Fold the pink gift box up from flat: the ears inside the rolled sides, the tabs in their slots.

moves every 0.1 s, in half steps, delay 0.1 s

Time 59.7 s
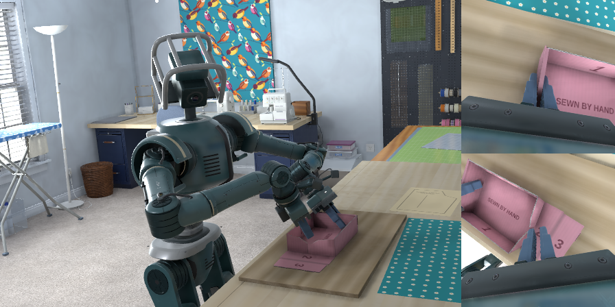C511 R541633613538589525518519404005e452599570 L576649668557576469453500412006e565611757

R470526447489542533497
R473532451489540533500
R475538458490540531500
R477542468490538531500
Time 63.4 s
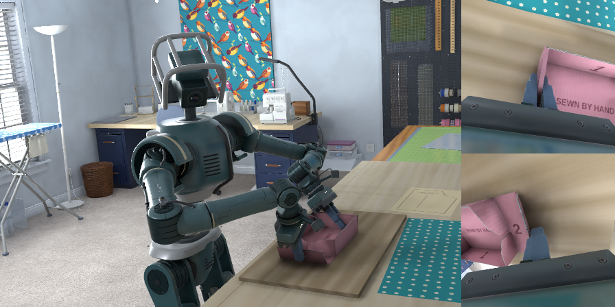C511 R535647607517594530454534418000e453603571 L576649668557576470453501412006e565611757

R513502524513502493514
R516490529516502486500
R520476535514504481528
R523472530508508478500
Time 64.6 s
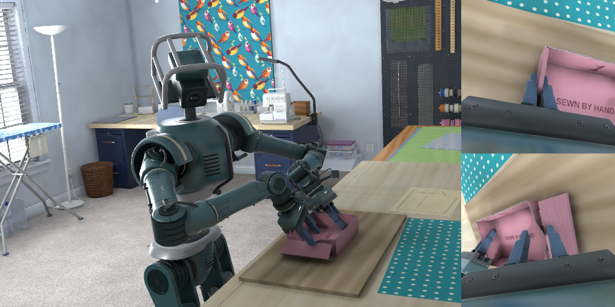C511 R548639623553582519457546422032e455605572 L576649668557576470453501412006e565611757

R519532494460510494494
R519542482453508500500
R518548478449506503496
R520552469452504504500
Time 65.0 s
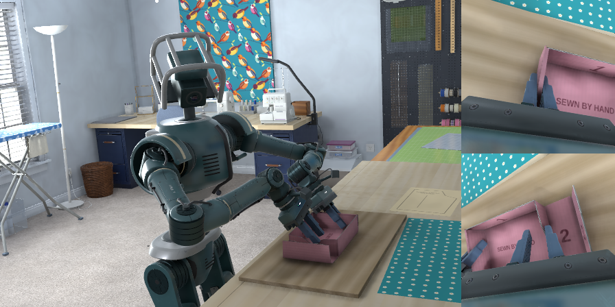C511 R551640625560580492454526415025e466606576 L576649669558576472455501410006e565611756

R522548469460502503493
R505506485475500497500
R497492497491500498494
R500492498
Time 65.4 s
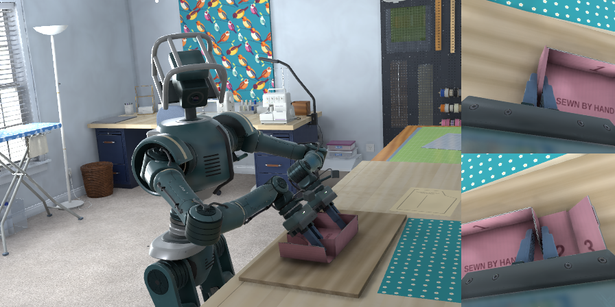C511 R553646621559574468452501413015e473608580 L576649668557576470453500412006e565611757

R502494498500500502497
R502496498
R502498500500500500497
hold
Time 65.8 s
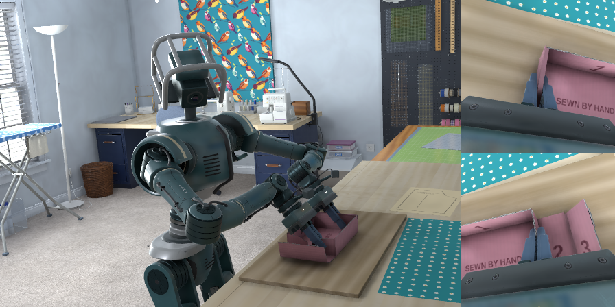C511 R553645621558574467451500413002e473608580 L576649668557576470453500412006e565611757

hold
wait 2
R498498500
hold
hold
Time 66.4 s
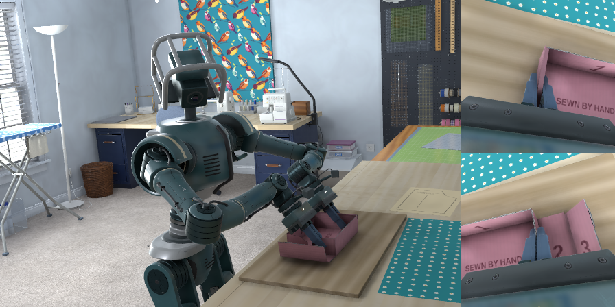C511 R553644621558574467451499413001e474607580 L576649668557576469453500412006e565611757

hold
R502500502502500500513
hold
hold
hold
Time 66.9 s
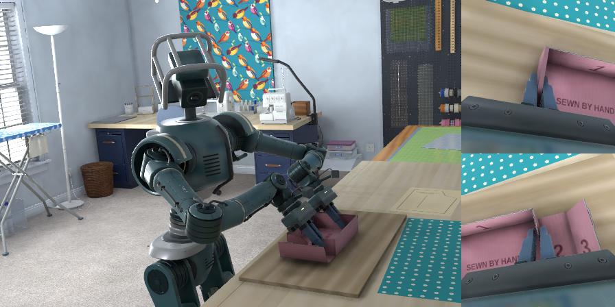C511 R553644621558574467451500413014e474607580 L576649668557576470453500412006e565611757

R498496500502500502500
R493480504511498506500e494482491
R484466503519498510500
R472460502525496513500
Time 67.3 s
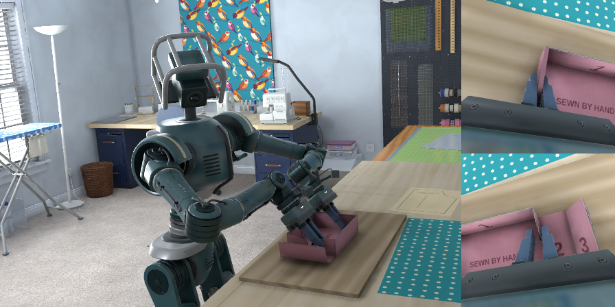C511 R552642621557577471452502412014e473606579 L576649668557576470453500412006e565611757

R458462493530496516514
R447470474535496519500
R451482461535494519500
R459494453532494518500
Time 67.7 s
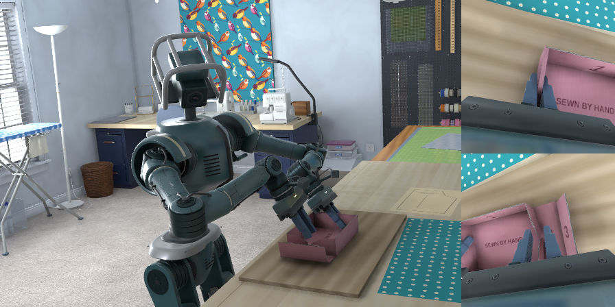C511 R543634619548587490453516413026e463601573 L576649668557576470453500412006e565611757

R470502453530496514500
R479506459523498511500
R486508472516498509500
R495506487
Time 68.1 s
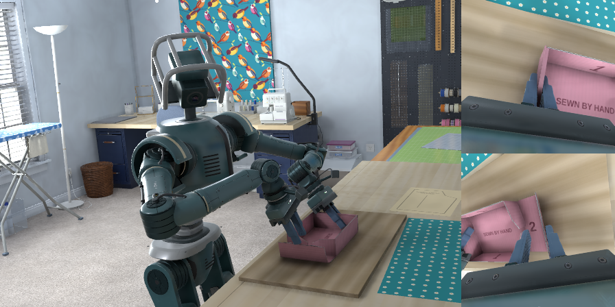C511 R535634609538592511454530417028e448599570 L576649668557576470453500412006e565611757

hold
hold
hold
R507520505498498500496
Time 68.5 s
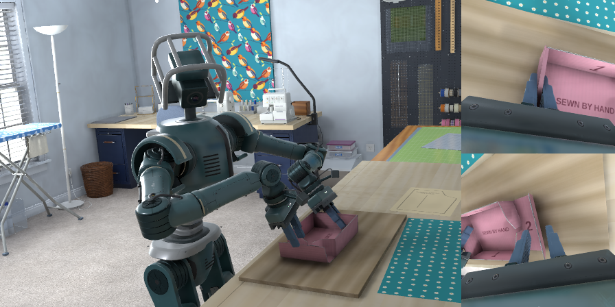C511 R534634608536592515453532417028e447599569 L576649668557576470453500412006e565611757

R512538510
R512542510498500502496
R509532506
R505518503500500500496
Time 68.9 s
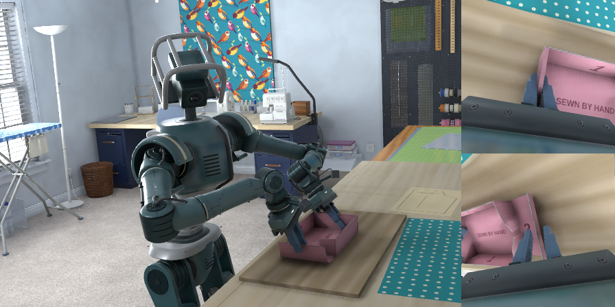C511 R536641609535592514454530417020e449601570 L576649668557576470453500412006e565611757

hold
R500502500500500500496
hold
R502502500500500500497
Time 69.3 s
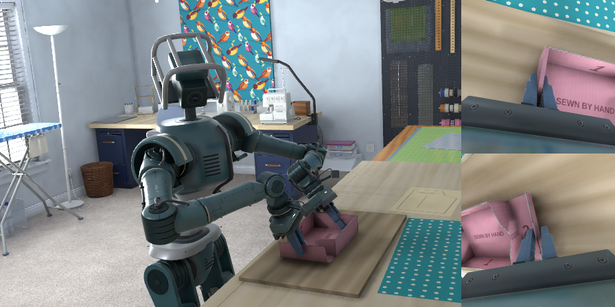C511 R536643610535592514454530417012e449602570 L576649668557576470453500412006e565611757

hold
R502500500500500500497
hold
R502500500500500500497
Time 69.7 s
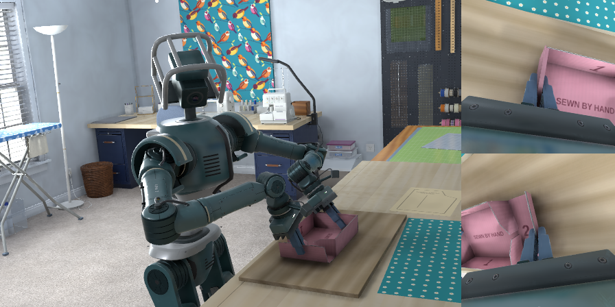C511 R537643610535592514454530417002e449602570 L576649668557576470453500412006e565611757

hold
hold
R502500500498500500506
R502490502495500503500
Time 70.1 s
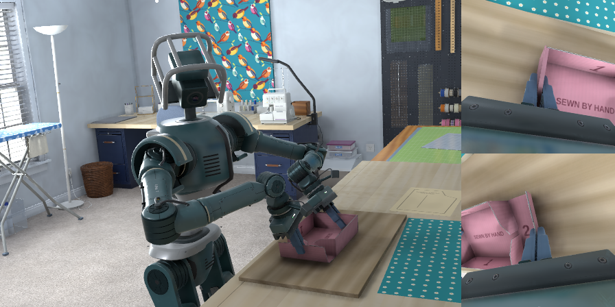C511 R537643610535592514454530416001e449602570 L576649668557576470453500412006e565611757

R505480505489500506500
R508474510484500510500
R510468516482500510500e555478509
R512470520484500510500e555478511
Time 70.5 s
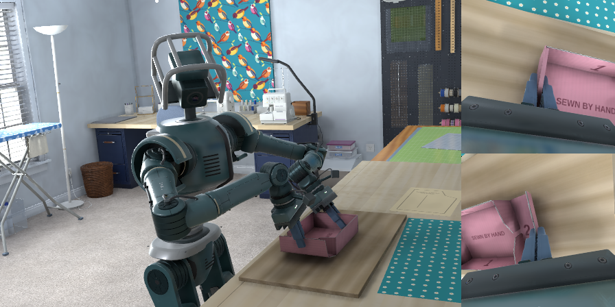C511 R537638611530595504452519414002e455601571 L576649668557576470453500412006e565611757

R513476522486498509500e554482513
R510486516
R506496507498500500500
hold
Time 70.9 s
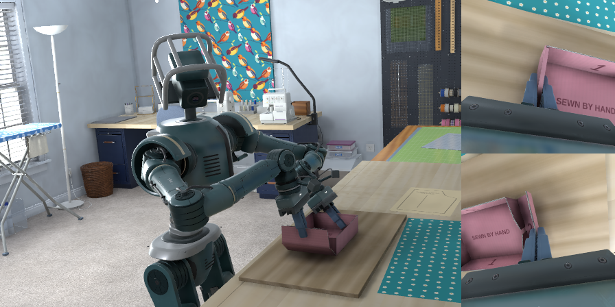C511 R539633615525597495452508413002e466597573 L576649668557576470453500412006e565611757

hold
R509494514495500503500
R516486527489500506500
R522484534488498509500
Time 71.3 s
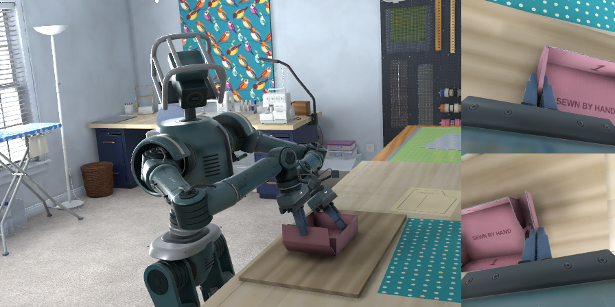C511 R540632617524597492451505413002e468596574 L576649668557576470453500412006e565611757

R522488534487498507500
R516494527489500506500
R512498518493500504500e530482518
Re509484504
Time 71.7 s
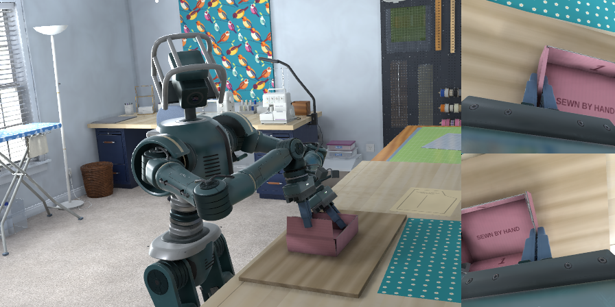C511 R544630623518597483452494413002e480593580 L576649668557576470453500412006e565611756

R502502500
R493506485505500497500e476496485
R485508470511500494517e453498473
R482512465515500493500
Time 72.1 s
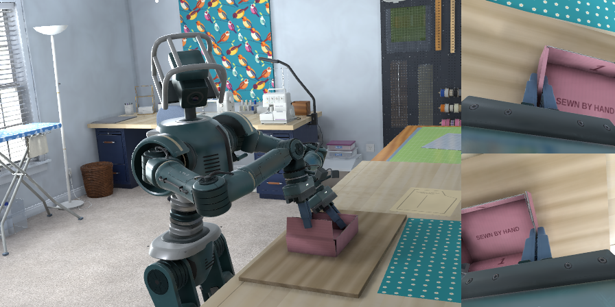C511 R543630621519597484452496413002e480591579 L576649668558576470453501412006e565611756

R485510468517500492500
R488484474519500494500
R489460476524498497496
R481470461529498500500
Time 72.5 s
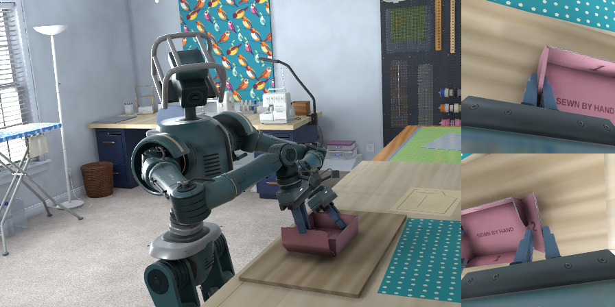C511 R539628615524597498452510413019e467592573 L576649668557576470453500412006e564611757

R474496446531498500500
R479520459528498498496
R490534482520498500500
R499524494
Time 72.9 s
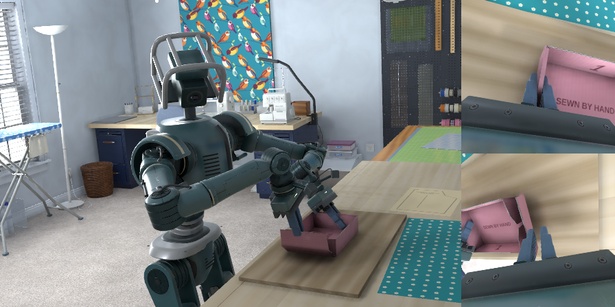C511 R534629606525595519454529416011e453593570 L576649668557576470453500412006e565611757

R502510500502500502500
R502502500
R502502500500500500500
R502504500502500500500
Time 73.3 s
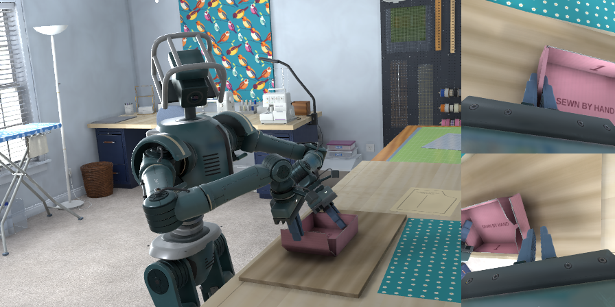C511 R534631606524595522454531417011e451595569 L576649668557576470453500412006e564611757

R501520496509496506500
R501536496519492512500
R505550505524494505500
R510554516521500493510
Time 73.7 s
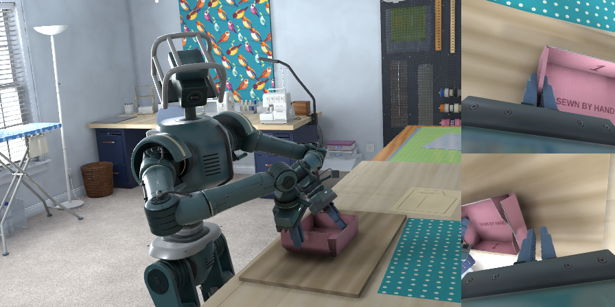C511 R535637606518593532455537418011e452597570 L576649668557576470453500412006e564611757

R514536528514504487500
R520512535507506484517
R523494532502508481500
R524486528500510480507
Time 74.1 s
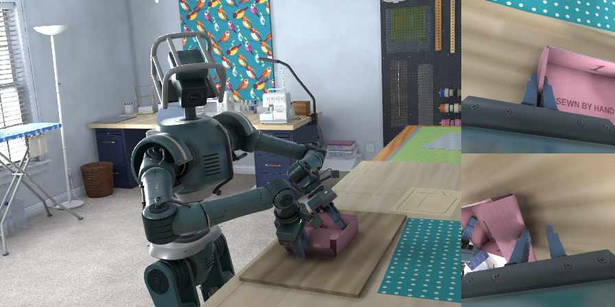C511 R538642612529587540458549423032e449602570 L576649668557576470453501412006e565611756

R529486529493514479500
R531490530490514480500
R533492532484514483500
R535494529480514484496
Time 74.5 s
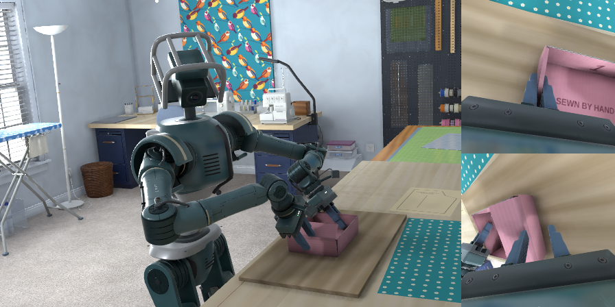C511 R543639618546583531459551425036e449603571 L576649668558576471454501411006e565611756

R533496528478514484500
R532506526477512487500
R527522511467510491500e548504512
R520532496460510494494
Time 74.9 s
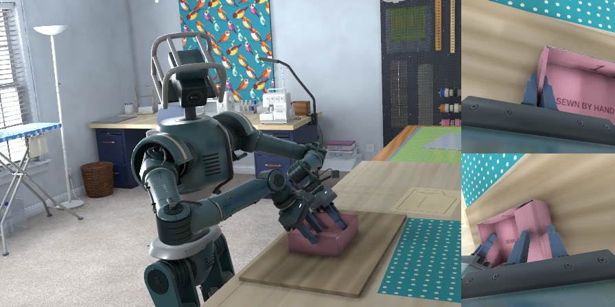C511 R550639624557581512457542420032e457604572 L576649668558576471454501411006e565611756

R516534486454508497500
R513532483451506502493
R510522481453504502495
R504510483457502499493
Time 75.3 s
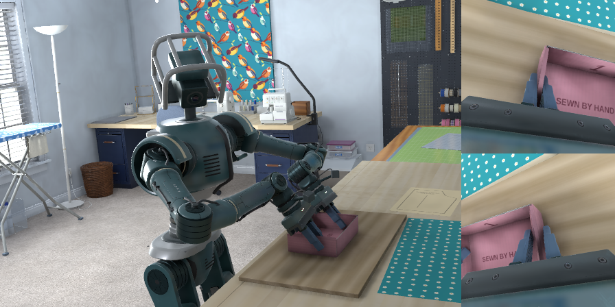C511 R553645622558579480453513413020e468606576 L576649668557576470453501411006e565611756

R501502487475502499500
R501498494492502500500
R501494494498500500495
R501494494
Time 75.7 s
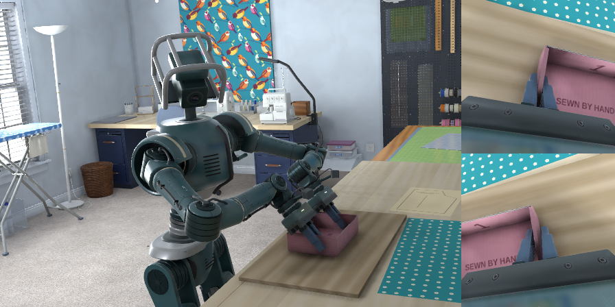C511 R553645621559574468452500412009e473606579 L576649668557576469453500412006e565611756

R502496491500502500497
R502498491
hold
hold
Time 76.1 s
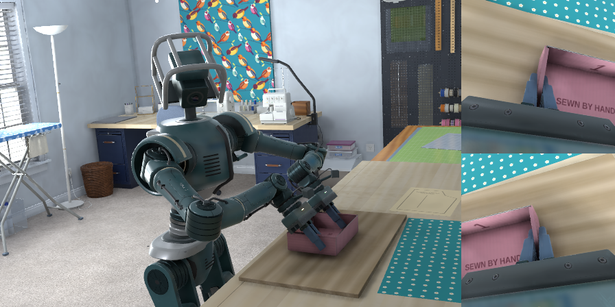C511 R553644621558574467452499412006e474606579 L576649668557576469453500412006e565611757

R501498494502500500497
hold
R501498494504500499507
R503506495
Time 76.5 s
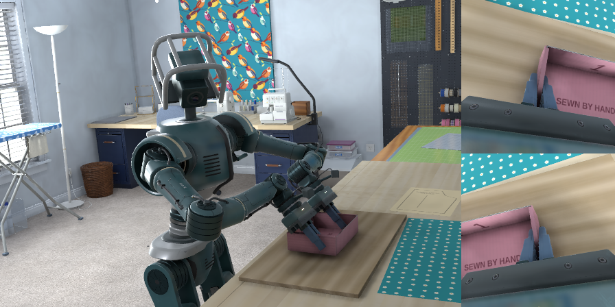C511 R553644621558574467452498412005e474605579 L576649668558576469453500412006e565611757

R503520497
R502530498
R502540498500502500507
R500548498
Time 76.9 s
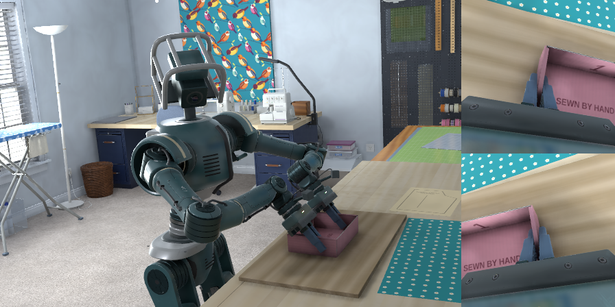C511 R553646620560574468452500412006e473607579 L576649668557576471454501411006e565611756

R500550498500500502507
R500548498500500500507
hold
hold
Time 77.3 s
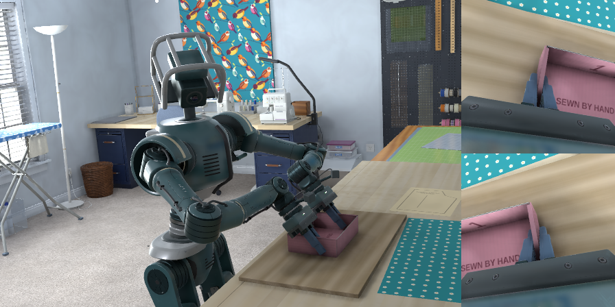C511 R553648621557576469452500413007e473607579 L576649668557576471454501411006e565611756

R503540497
hold
hold
R503538497497500495523 L502514502495502495524
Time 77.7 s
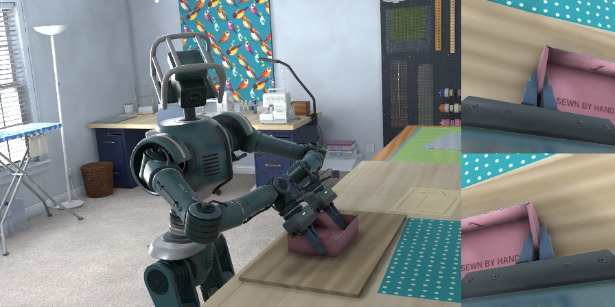C511 R553648621557576469452500412007e473607579 L576649668557576471454501411006e565611756

R503526497 L504510501
R503512497 L504504501
R505500497e498498498 L504500501
R503488497 L503494503
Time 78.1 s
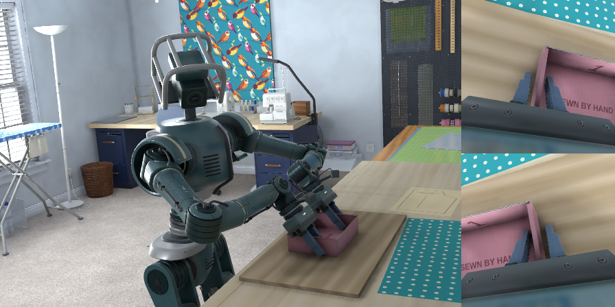C511 R553648621555577469452500412030e474607579 L576649668558576470453500411029e565611756

R495474503501500496500 L493478508498502502500
R484458512509498504500 L482462510501502512500
R475444516515498511500 L475448516502502520500
R466438513517498515540 L474442520503504524540
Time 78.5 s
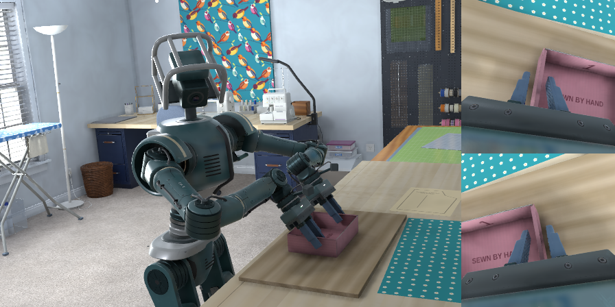C511 R551641622555579473452503412030e473604578 L573642669553579469453497412030e565609757

R459432507520498516540 L475434528505504525540
R455432499520498518537 L478432533505504525540
R456436495520498518500 L483436534505504525500
R460444496517498515500 L486444532503502524500
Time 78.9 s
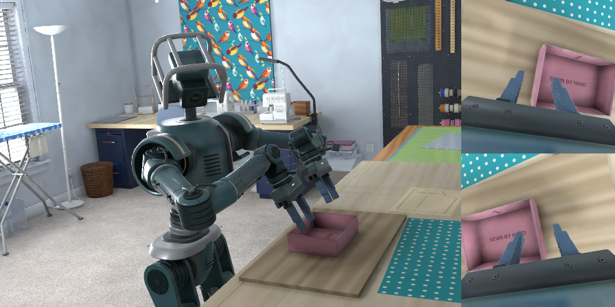C511 R541626623544589486453510412058e470597575 L568627676536589470452491413054e567602761

R469456496513498512500 L491456524502502518500
R479470496508500510500 L493472516503502514500
R489484496505500505500 L496484509
R498496498502500502500
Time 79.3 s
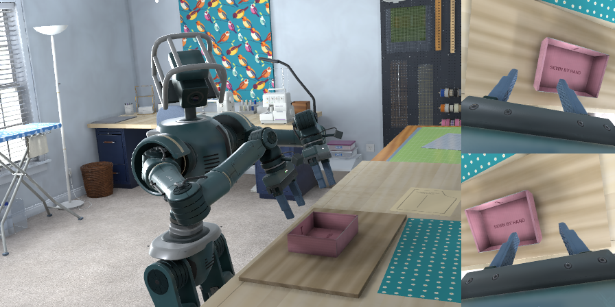C511 R535617622537593494452514413072e466592573 L566619680524593472452486414071e567597764

R500502500 L500502500
hold
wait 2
L498500500
hold
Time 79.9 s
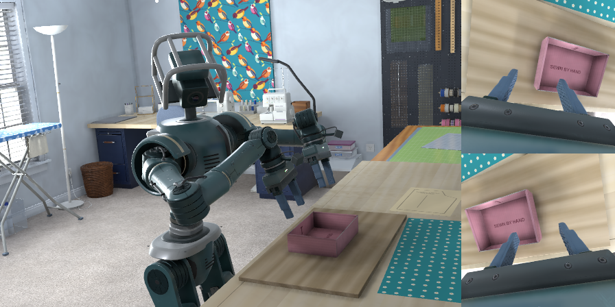C511 R535617622536593495452514413072e466592573 L566618681524593472452486413071e567596764

hold
hold
hold
hold
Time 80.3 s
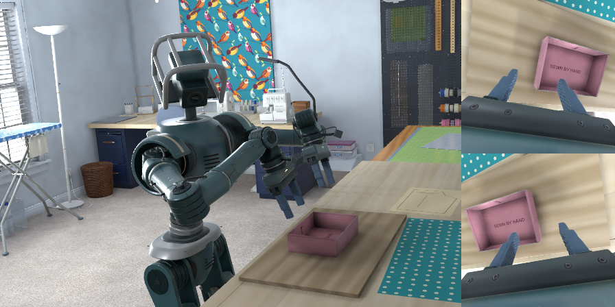C511 R535617622536593495452514413072e466592573 L566618681524593472452486413071e567596764

hold
hold
hold
hold
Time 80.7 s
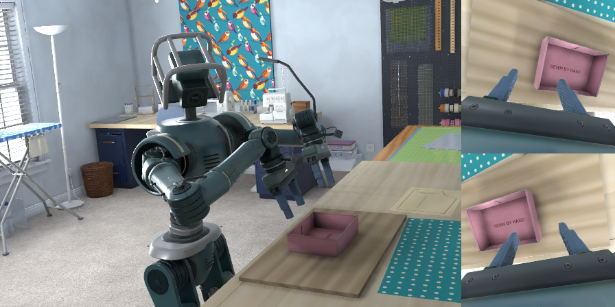C511 R535617622536593495452514413072e466592573 L566618681524593472452486413071e567596764

done
